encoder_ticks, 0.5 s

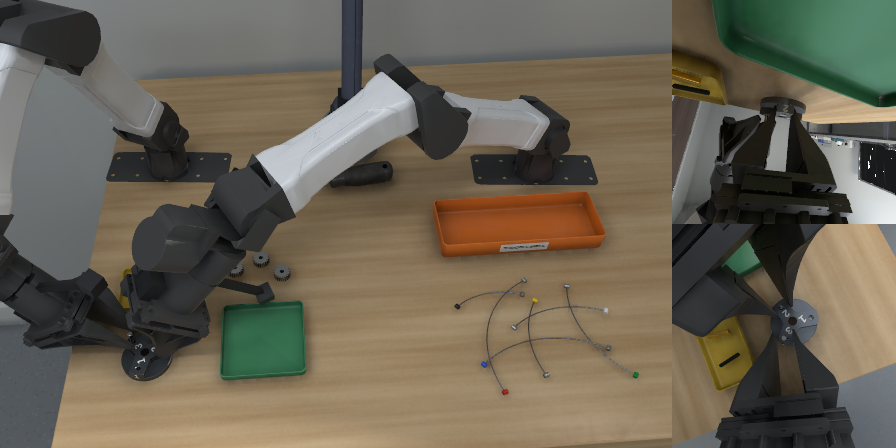R joints -20 26 107 56 55 77, 402 -284 32, 8 59 -80, 99 -16 -2, 22. L joints 55 62 42 32 80 -10, 409 -240 21, 25 -66 -71, 93 36 0, 20. Camera 854 -5 777, -65 -2 -76, -2 100 -1
1816,2347,3270,2681,2668,2919,22,2676,2755,2526,2414,2962,1935,20

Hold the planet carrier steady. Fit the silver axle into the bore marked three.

1766,2302,3236,2789,2675,2863,22,2676,2754,2527,2413,2963,1935,38
